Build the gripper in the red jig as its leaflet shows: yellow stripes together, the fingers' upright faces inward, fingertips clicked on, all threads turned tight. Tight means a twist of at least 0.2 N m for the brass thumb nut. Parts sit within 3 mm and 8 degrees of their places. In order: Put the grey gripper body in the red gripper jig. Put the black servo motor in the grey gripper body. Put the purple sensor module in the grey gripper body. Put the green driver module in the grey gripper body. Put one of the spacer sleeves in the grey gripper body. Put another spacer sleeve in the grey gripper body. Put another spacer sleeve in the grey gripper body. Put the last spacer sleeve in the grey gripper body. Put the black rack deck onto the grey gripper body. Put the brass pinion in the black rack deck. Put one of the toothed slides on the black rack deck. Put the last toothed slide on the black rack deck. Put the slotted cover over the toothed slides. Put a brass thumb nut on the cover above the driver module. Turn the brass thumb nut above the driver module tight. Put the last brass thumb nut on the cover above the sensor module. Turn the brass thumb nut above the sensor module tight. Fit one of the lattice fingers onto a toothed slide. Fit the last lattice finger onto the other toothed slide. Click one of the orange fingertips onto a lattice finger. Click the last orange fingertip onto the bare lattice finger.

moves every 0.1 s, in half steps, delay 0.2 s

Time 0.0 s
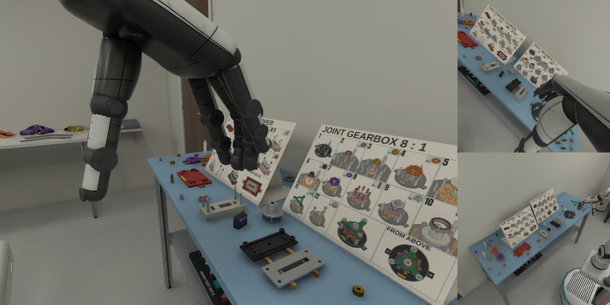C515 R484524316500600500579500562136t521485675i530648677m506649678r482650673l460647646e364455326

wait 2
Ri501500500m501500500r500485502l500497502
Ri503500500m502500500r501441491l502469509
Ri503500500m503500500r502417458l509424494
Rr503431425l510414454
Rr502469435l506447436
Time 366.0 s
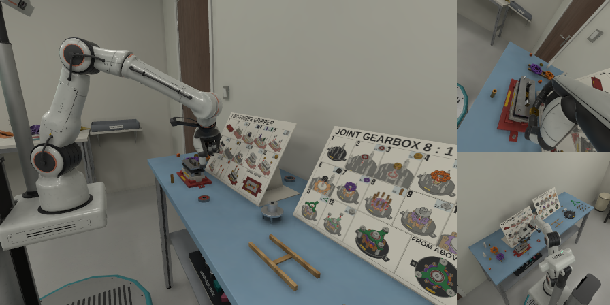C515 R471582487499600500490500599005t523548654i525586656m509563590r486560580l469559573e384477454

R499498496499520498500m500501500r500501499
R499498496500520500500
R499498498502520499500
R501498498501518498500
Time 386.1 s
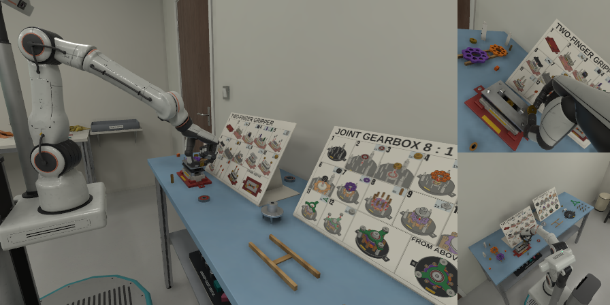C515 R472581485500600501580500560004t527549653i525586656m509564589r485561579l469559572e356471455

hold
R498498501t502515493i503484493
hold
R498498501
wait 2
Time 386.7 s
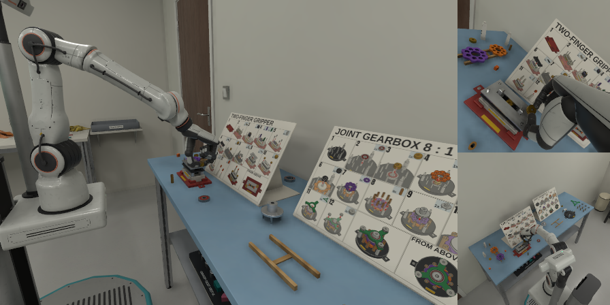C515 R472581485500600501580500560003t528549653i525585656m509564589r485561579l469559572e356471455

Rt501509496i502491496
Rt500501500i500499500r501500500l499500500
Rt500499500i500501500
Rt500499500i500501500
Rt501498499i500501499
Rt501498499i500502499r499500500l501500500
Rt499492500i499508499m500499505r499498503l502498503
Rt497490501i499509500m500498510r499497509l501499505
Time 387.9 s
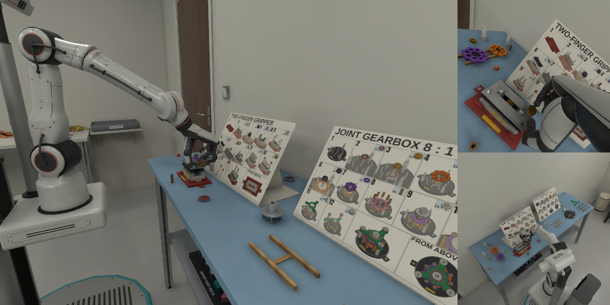C515 R472581485500600501580500560019t525538654i524596656m509561600r486558587l469557577e356471455

Rr500500503
Rr500500503
Rr500500503
R499500502500498500500
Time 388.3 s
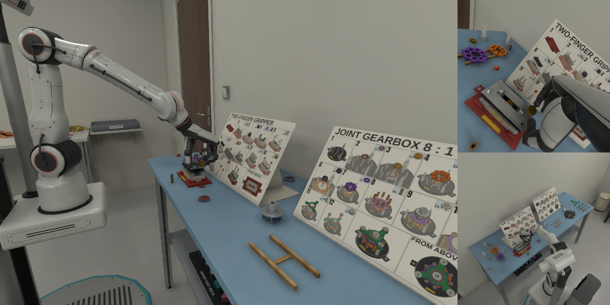C515 R472581485500600501580500560018t525539654i524595656m509562605r486558591l470556584e356471455

R495500505500492500500r500499502
R492500509499482502500m500500501
R495498505499472502500
R497500505500462500500
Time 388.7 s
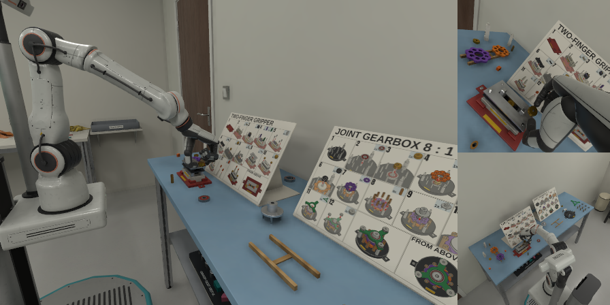C515 R471581486500600500577500564018t525539654i524595656m509562605r486557594l470556584e356471455

R499500502500456500500
R497500503501452502500
R499498502501450502500
R499500502501452502500
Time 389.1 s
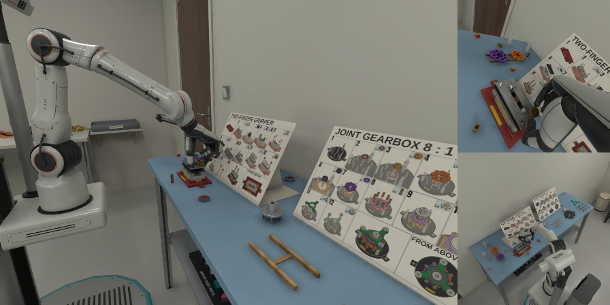C515 R471581487499600499551501586018t525539654i524595656m509562606r486557594l470556584e365472455

R499500502501452502500
R498500501501452504500
R498500501501454504500
R498500501501458502500
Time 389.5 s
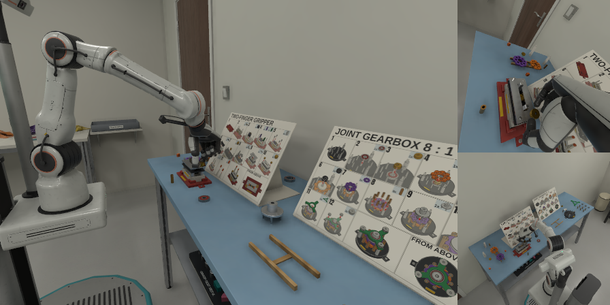C515 R470581488500600499521501598018t525539654i524595656m509562606r486557594l470556584e373474454

R498500501499462502500
R498500501499470502500
R498500501501478502500
R498500499501488502500t500505500i501495500
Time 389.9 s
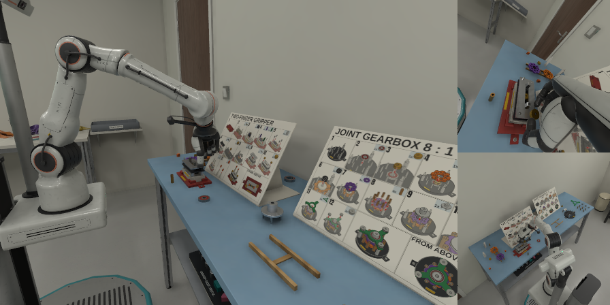C515 R470581488500600498490502599018t525539654i524595656m509562606r486557594l470556584e382477455

Rt499510500i501490500
Rt499511500i501489500
R498498501t500498500i500500499
Rt501502497i501499497m500500497r500501497l500500498
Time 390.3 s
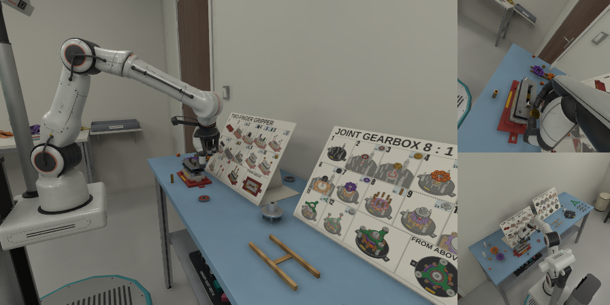C515 R470581488499600499482501598010t524544655i525588657m509562606r486557594l470556584e386478455

Rt502510494i502492494m500499495r500500496l501500496
R498498501500498500500t502516493i502487493r500500496l501501496
Ri502490495m500500495r500500496l501501496
Rt502518494i502486495m500500495r500500496l501501497
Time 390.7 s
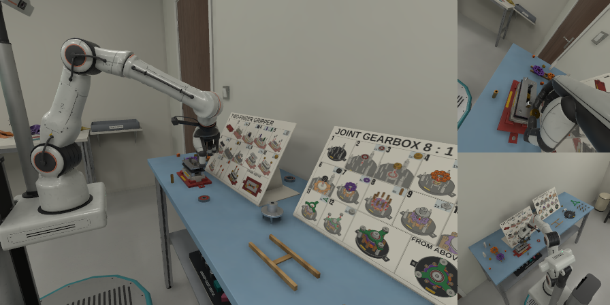C515 R470581488499600499482501598007t524544653i526585654m509561602r486557591l470556581e386478455

Rr500501496l501501497
Rm500500496r500501496l500501497
Rt502518492i503486493m500500496r500501496l500501497
hold
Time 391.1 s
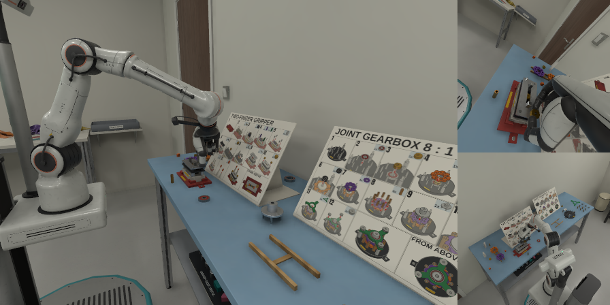C515 R470581488499600499481500598006t524545654i526584655m509561596r486558586l470557577e386478455

R499500502498504501500m500501496r499501496l500501497
R498500501498512501500
R498500501498518499500
R498500501499520498500m500502498r500502499
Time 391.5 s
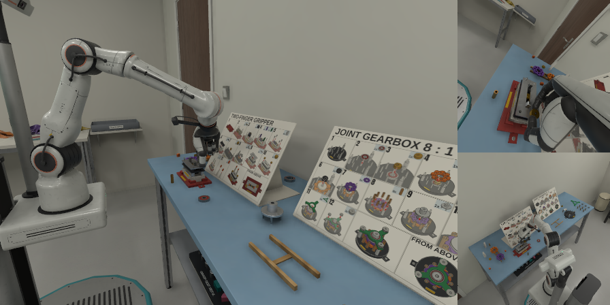C515 R470581488498600499483500599007t524545654i526584655m509562591r486558581l469559574e386478455

R498500501500520500500
R498500501498518501500
R501500502498518499500
R501500502498520499500
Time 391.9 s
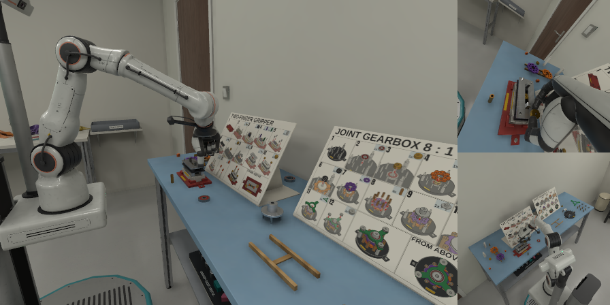C515 R470581488498600500497500600008t523545654i527584655m509564589r486560580l469559573e383477455

R500500500498520499500
R499500498499520498500
R499500498499520498500
R499500498498518499500t501516494i502484492r499501499
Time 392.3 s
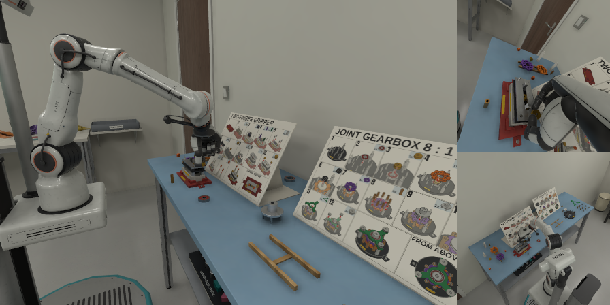C515 R470581489498600500513500599005t525547653i527584655m509564589r486560580l469559573e378475454

R499500498498518501500
R501500496498518501500t501514495i502485493l500501499
R501500496499518498500t502515494i503484492r500501499
R501502498499520498500
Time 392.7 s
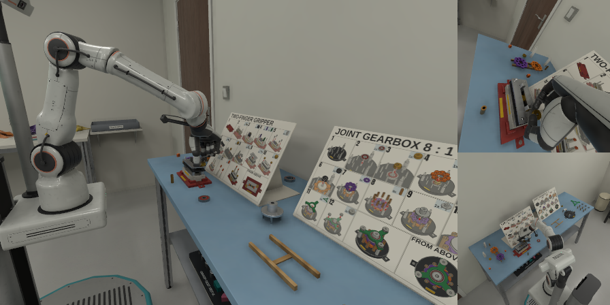C515 R470581489497600500526501596004t524548653i525584655m509564589r485561580l469559572e374474454

R499498498500494500500
hold
Rt499512495i503484492
hold
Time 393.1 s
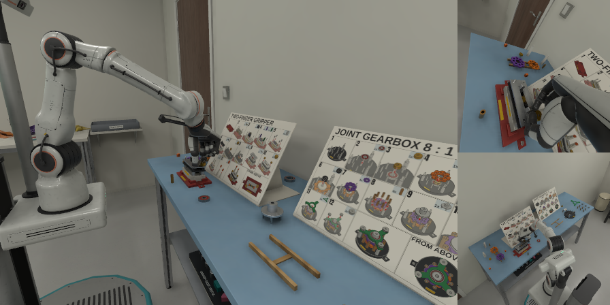C515 R470581489498600500527500596000t528554652i526581654m509564589r486561579l469560572e372473454

R503498495
Rt499510496i502488495
Rt499507498i501492498m500501497r500502497l500501498
R499500498t498503499i500496500m500501496r500501497
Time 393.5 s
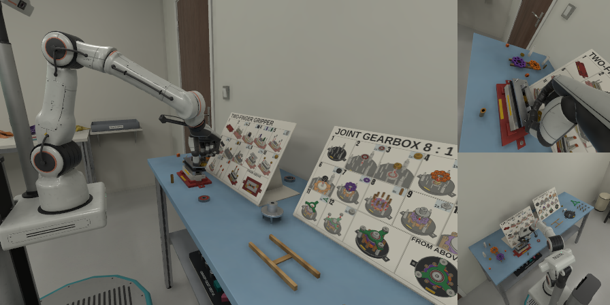C515 R470581489498600500527501596000t528558651i527574652m509564589r486561579l469560572e373474455

R499500498t498499501i500501502r500501497l500501498
Rt497495502i499505503m500501499r499501499
Rt497494502i499505503m500498507r500498505l502497505
Rm500497512r500497509l502496508
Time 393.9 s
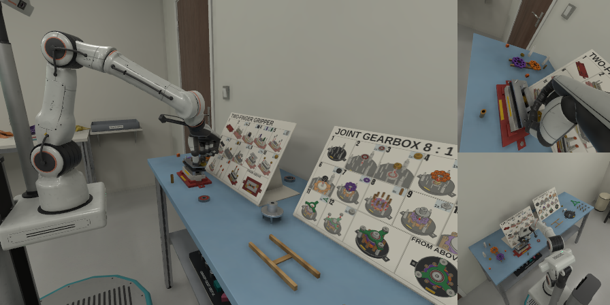C515 R469581489498600500527501596000t527558652i527575654m509565585r486562576l468561570e373473455

Rm500497513r500496511l502496509
Rm500499509r500498508l501498507
Ri500501501m500500502r500500502l500500502
Ri500499499m500500497r500502496l500501498
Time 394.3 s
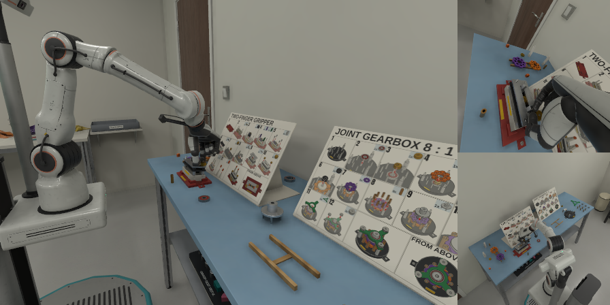C515 R469581489498600500527501596000t525552654i526579656m509562598r486558587l470557578e373473455

Rm500499495r500502496l500500496
Rt500499500i500501499m500500497r500500497l500501498
Rt500497500i500502500m500500497r500500498l500501498
Rt500496500i500503500m500501498r500500498
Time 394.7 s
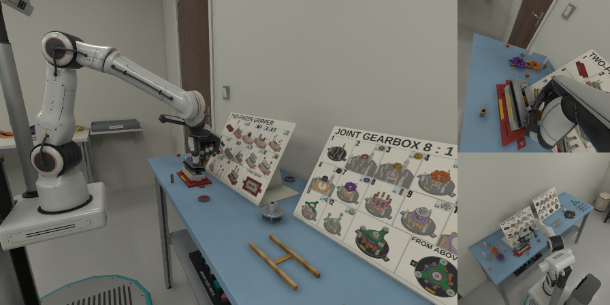C515 R470581489498600500527501596000t525552654i526579655m510561595r486560585l469557577e373474455

Rt500491501i499509501m500500502r500499502l501499501
Rt499487502i497516501m499500507r500500504l501498504
Rt498487502m499500509r500500505l501498504
Rt498492500i499506500m500500507r499501505l501498504
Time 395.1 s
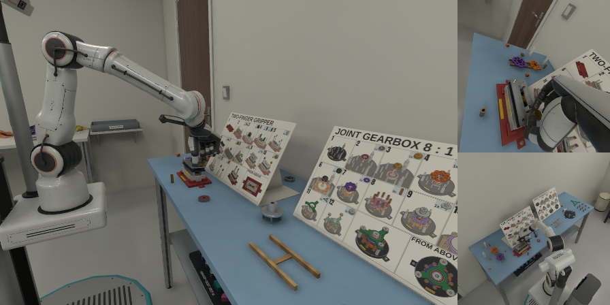C515 R470581489498600500527501596012t525542655i525589656m509561597r486559586l469557578e373474454

Rt500500499m500500505r500500503l501499503
Rt500504499i500499500r500500503
Rr500499502l500500502
Rr500499502l500500502
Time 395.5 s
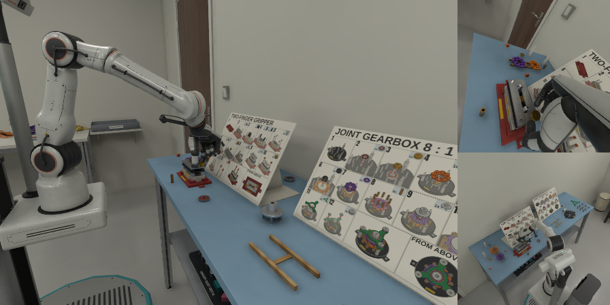C515 R470581489498600500527501596021t524536655i524595656m509561604r486559590l470555582e373474454

Rr500499502
Rl501501501
Rr500499501
R499494498r500499501
R499482498
R500468500t500496500i500503500
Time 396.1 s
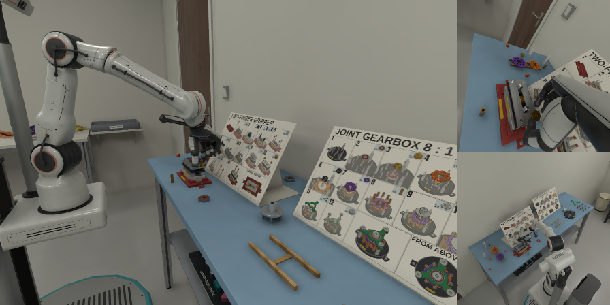C515 R470581489498600500527501596018t524539655i524595656m509561605r486558593l470555584e373474454

R499456502498502501500
R497448518499508502500
R494446545499516502500
R489444572496524501500
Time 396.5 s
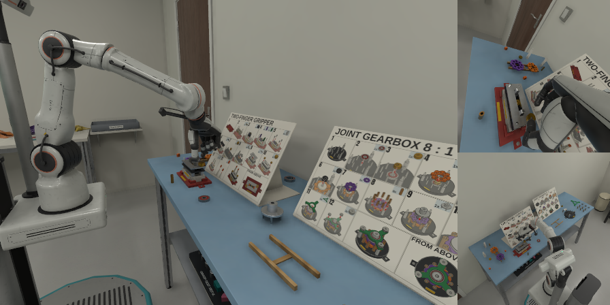C515 R470574489498600499528501596022t524536655i524598656m509561605r486557594l470556584e371473455

R485446592494530502500
R483448602494534502500
R485454606494536502500
R486460604496536499500
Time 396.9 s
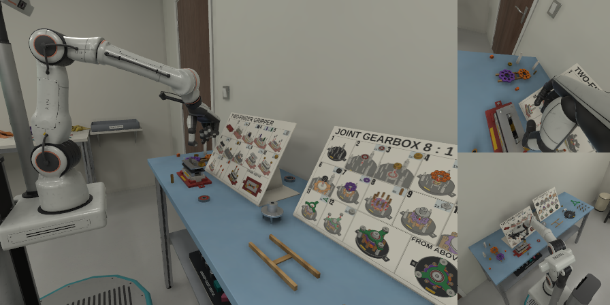C515 R468562506495600496547506588023t524535655i524598656m509561605r486557594l470556584e362471456

R486472604496536499500
R485480602496536499500
R484498604497536497500
R483516602500536494500
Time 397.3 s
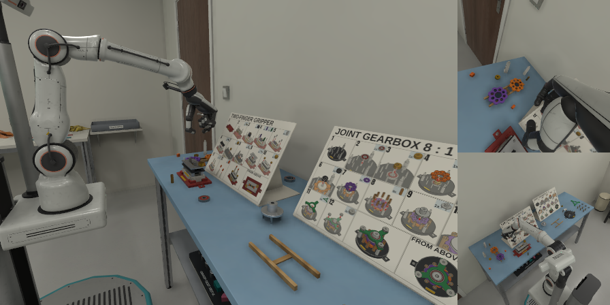C515 R464554531492599493571511569023t524535655i524598656m509561605r486557594l470556584e359471460

R480532599502534493500
R478542598505534495500
R477548594504536493500
R476556592504536493500
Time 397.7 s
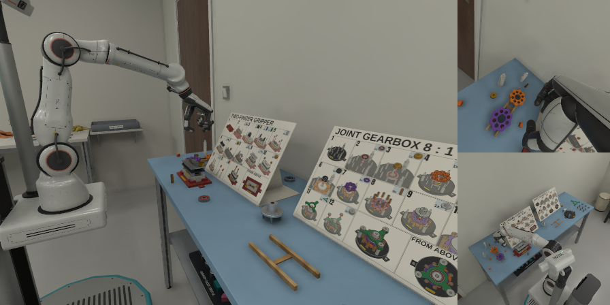C515 R461559551493600494586509551023t524535655i524598656m509561605r486557594l470556584e362472465

R475560594506534492500
R478562583504530493500
R479562566504526493500
R487554543503518495500
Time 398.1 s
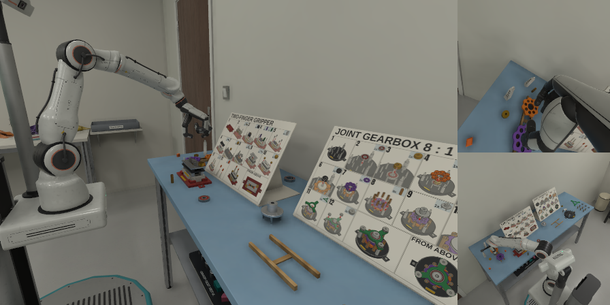C515 R455573574497600499597503524023t524535655i524598656m509561605r486557594l470556584e368476481

R493542521
R497520505502502499500
R498506499
hold
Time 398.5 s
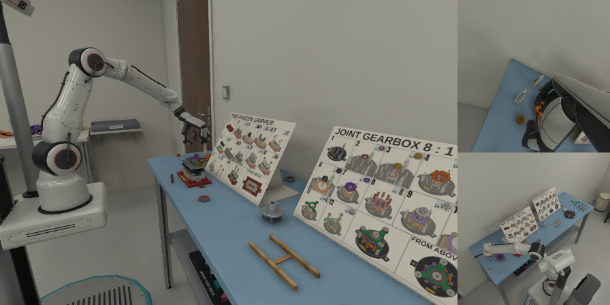C515 R453582580499600499599501516023t524535655i524598656m509561605r486557594l470556584e370479488

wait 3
R501498496
R502498493
hold
hold
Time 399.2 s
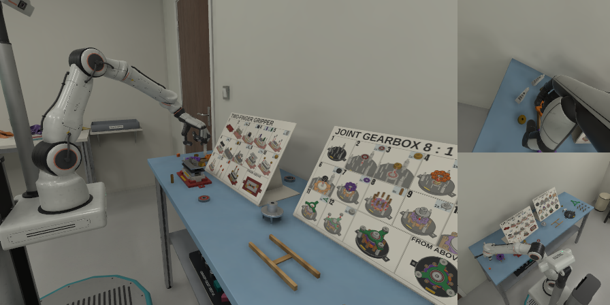C515 R453582580499600500599501516023t524535655i524598656m509561605r486557594l470556584e370480488

hold
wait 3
R492516500499500498500
R488536503
R488558503
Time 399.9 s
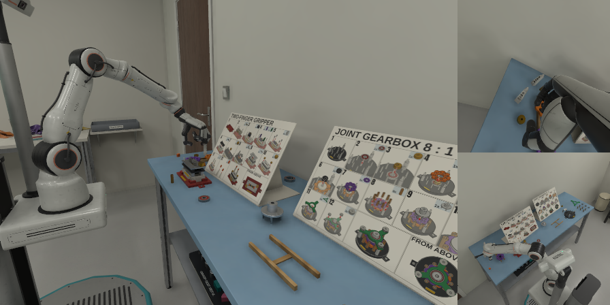C515 R453582580499600500599501516023t524535655i524598656m509561605r486557594l470556584e370480488

R494566502
R498556499502500499500
R499536496
R499516496
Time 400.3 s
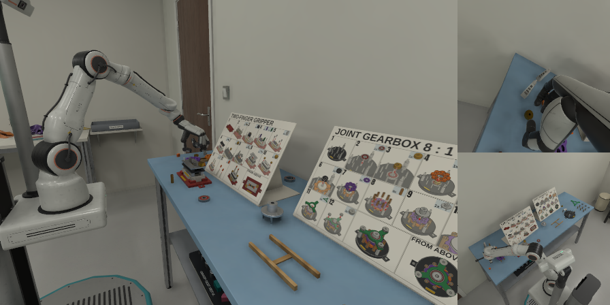C515 R452594581500600499599500516023t524535655i524598656m509561605r486557594l470556584e372482492

hold
hold
Rt500506500i500498500
Rt500511500i500492500
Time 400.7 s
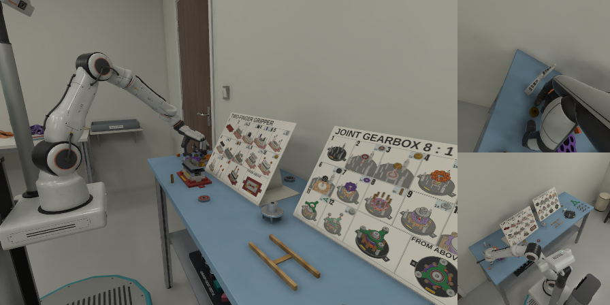C515 R451599581500600500599500516023t524535655i524598656m509561605r486557594l470556584e373483493

Rt500513500i501489501
Ri501488500
Ri501495500
Rt500493499i500498498
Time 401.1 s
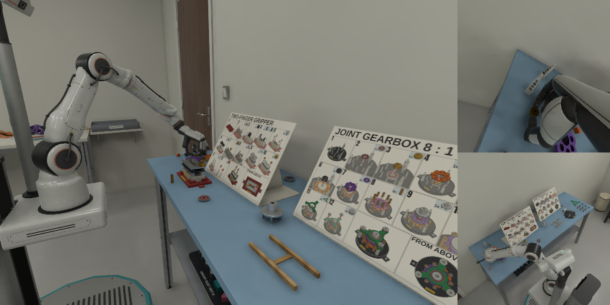C515 R451599581500600500599500516007t524547655i525590657m509561605r486557594l470556584e373483493

Rt501497498i501496497m500501497r500500497l500500497
Rt501502497i501493496m500500495r500500496
Rt501508497i502490497r500500496l501501496
Rt501508498m500500495r500500496l501501496
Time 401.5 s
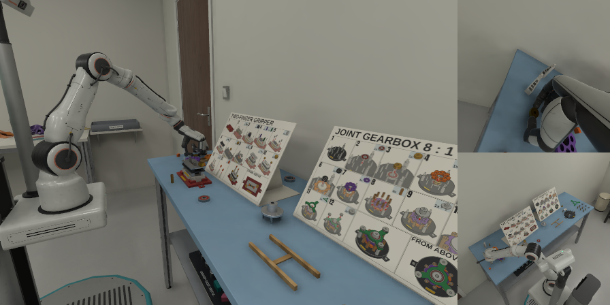C515 R451599581500600500599500516009t525543654i525586655m509562602r486557591l470556582e373483493

Ri501492498m500500496r500500496
Rt501508498i501492497m500500496r500501496l500501497
Rm500500496r500501496l500501497
R499494498i501492497m500500496r500501496l500501497
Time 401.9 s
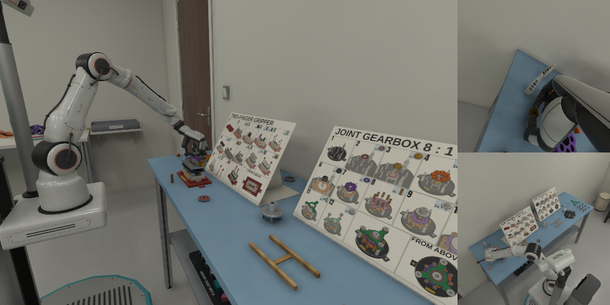C515 R451599581500600500599500516007t525544654i526584656m509562597r486557587l470557578e373483493

R499482498m500500496r500501496l500501497
R499466498t500509497m500501496r499501497l500501497
R498450492500502500500
R499438484500508500500i502491496m500502498r499502498l500501498
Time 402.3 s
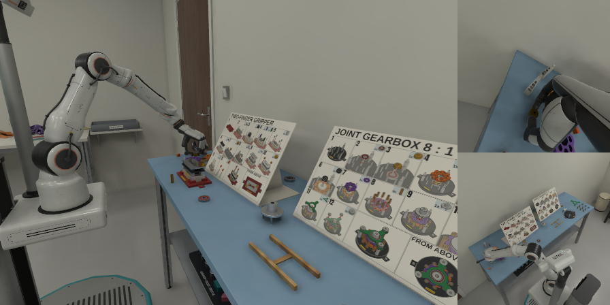C515 R451597581500600500599500516007t525544654i525584656m509562592r486558582l469558574e372482493

R500428463500520500500
R500426442500532500500
R498430421500542500500
R499438411498550501500
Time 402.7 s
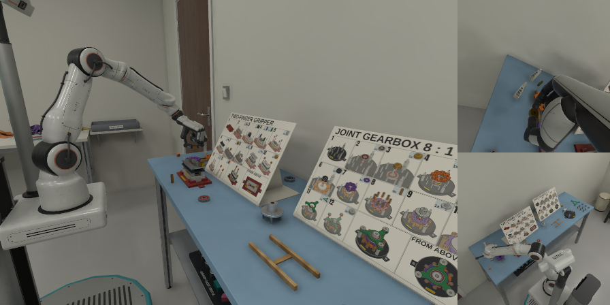C515 R452583576501600501600499505008t524544654i526584657m509564589r485560580l469560572e369479487

R500444406498552501500
R500448404498554501500
R500452404496554501500
R498454405496556501500
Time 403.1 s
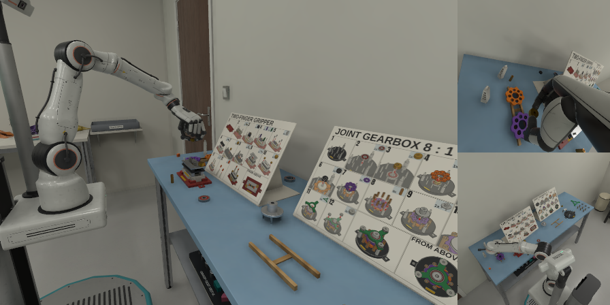C515 R452570557502600502595499469008t524544654i526584657m509564589r485560580l469560572e365475479

R496460407494558502500
R494472412492558502500
R493492410492558502500
R491510409494556502500
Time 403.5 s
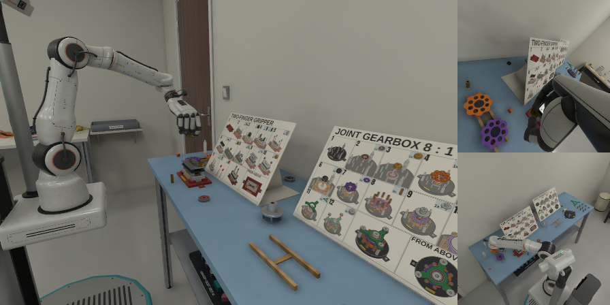C515 R451560535502600500570499429008t524544654i526584657m509564589r485560580l469560572e363473473

R490526405494556502500
R491538409495554504500
R493546425497544503500
R494550441496532501500
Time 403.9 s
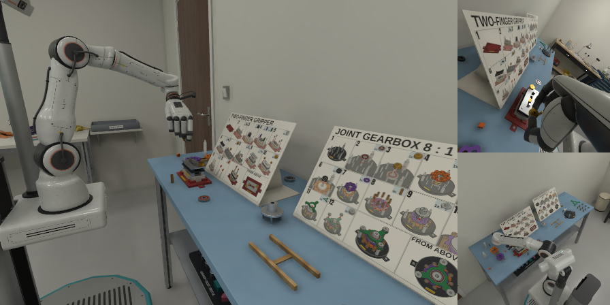C515 R450565516501600498536498407008t524544654i526584657m509564589r485560580l469560572e365474472

R496546464496520501500
R497538482
R500520494498502501500
R499506498
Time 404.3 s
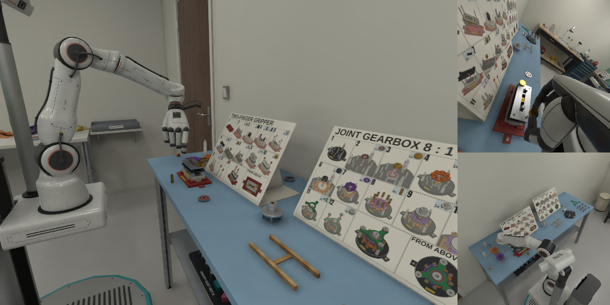C515 R449574508500600497520497402008t524544654i526584657m509564589r485560580l469560572e367474472

Rt502508497r500501499
hold
hold
hold
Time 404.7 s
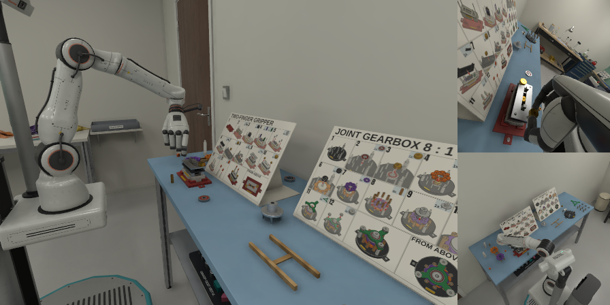C515 R449575507500600496520497402008t525544654i526584657m509564589r486560579l469560572e368474473

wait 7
R498500501501500502500
R498502501499500502500
R500502500499500502500
R499504498499500502500
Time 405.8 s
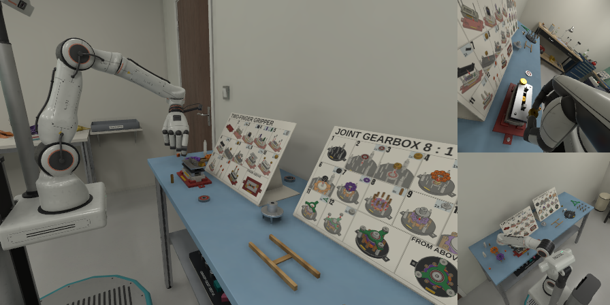C515 R449576508499600496520497402008t525544654i526584657m509564589r486561579l469560572e369475474

R499504498
R499504498
hold
R499502498
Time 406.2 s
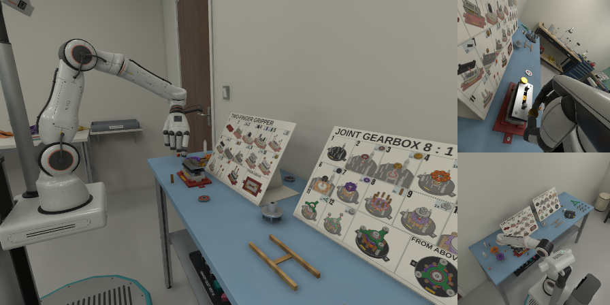C515 R449577508497600495520496402008t525544654i526584657m509564589r486561579l469560572e370475474

R499502498
R498504499
hold
R499504498
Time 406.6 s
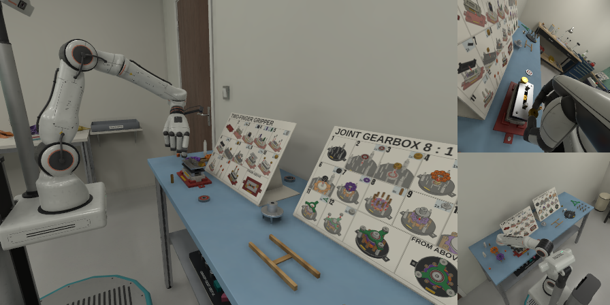C515 R449577508497600495520496402008t525544654i526584657m509564589r486561579l469560572e370475475

R499506498
R499506498
R499506498
R499504498
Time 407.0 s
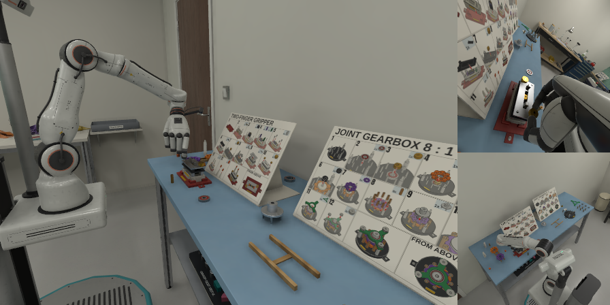C515 R449579508497600495520496402008t525544654i526584657m509564589r486561579l469560572e370475475

R499504498
hold
hold
Rt501506498i501494498m500500501r500500501l500500501
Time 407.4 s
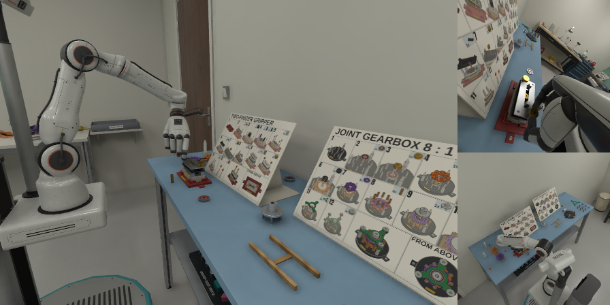C515 R449580508498600495520496402008t525544654i526584657m509564589r486561579l469560572e371476475

Rt500499499i500502499m500500502r500499502l500499502
Rt499495500i500505500m500499504r500499503l501499503
Rt496496500i503504500m500499504r500499503
Rt491499500i509501500m500500504r500500503l501500502
Rt487504500i512496500l500500502
Rt488506500i511494500m500500502r500500502
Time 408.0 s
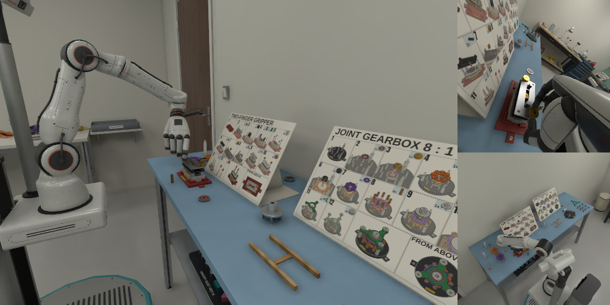C515 R449580508497600495520496402014t523540654i528588657m509563594r486559583l469558575e371476475

Rt494506500i505494500m500500502r500499502l501499502
Rt501507499i499493498
R500498500t505509498i495491497
Rt507507499i495492497m500500501r500500501l500500501
